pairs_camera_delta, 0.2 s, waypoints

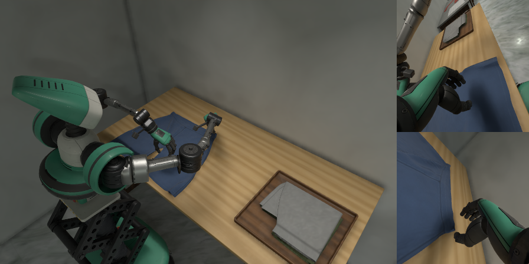R 75 -21 1607, 24 57 79, -34 -71 61, 45, tips 15 17 124, 21 77 125, 4 78 125, -13 78 122, -28 80 109. L -173 104 1423, 2 73 68, -93 -23 27, 46, tips 15 -17 125, 21 -77 125, 4 -78 125, -13 -78 122, -28 -80 109. Base. Camera 1930, -5 -74 -67

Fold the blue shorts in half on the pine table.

R: position x=+0 y=+3 z=+2 rotation rx=-0.2 ry=-1.5 rz=-1.3 grip=+1 thumb thumb_x=+0 thumb_y=+0 thumb_z=+0 index index_x=+0 index_y=+1 index_z=+0 middle middle_x=+0 middle_y=+0 middle_z=+0 ring ring_x=+0 ring_y=+0 ring_z=+0 little little_x=+0 little_y=+0 little_z=+0 | L: position x=+14 y=+32 z=-27 rotation rx=+0.2 ry=+2.6 rz=+2.8 grip=-1 thumb thumb_x=+0 thumb_y=+0 thumb_z=+0 index index_x=+0 index_y=+0 index_z=+0 middle middle_x=+0 middle_y=+0 middle_z=+0 ring ring_x=+0 ring_y=+0 ring_z=+0 little little_x=+0 little_y=+0 little_z=+0 | base forward=+0 left=+0 turn_left=+0.0
